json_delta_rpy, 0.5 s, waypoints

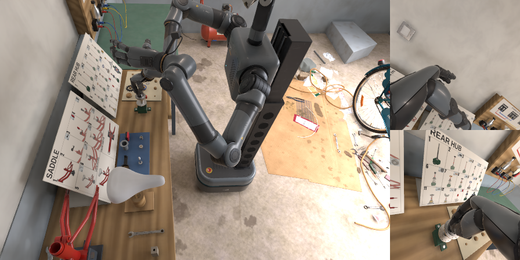R 585 16 947, 4 7 -100, 72 -70 -2, 3, tips 15 43 122, 24 50 121, 6 76 125, -14 63 122. L 548 171 1321, 39 -91 -16, -92 -38 -8, 96, tips 17 13 122, 29 -106 123, 6 -107 125, -18 -107 121. Base. Camera 404 876 1754, -9 -60 -79, -100 7 7

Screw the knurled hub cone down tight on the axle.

{"right": {"position": {"x": 1.8, "y": -5.4, "z": 0.7}, "rotation": {"roll": -0.5, "pitch": -0.1, "yaw": -11.3}, "grip": 0.00, "thumb": {"thumb_x": 6.0, "thumb_y": 29.0, "thumb_z": -16.0}, "index": {"index_x": -0.9, "index_y": -8.5, "index_z": -4.3}, "middle": {"middle_x": 0.0, "middle_y": -13.6, "middle_z": -4.4}, "ring": {"ring_x": 0.0, "ring_y": -1.1, "ring_z": -0.4}}, "left": {"position": {"x": -0.4, "y": -2.1, "z": 0.5}, "rotation": {"roll": 0.1, "pitch": 0.0, "yaw": 0.0}}}
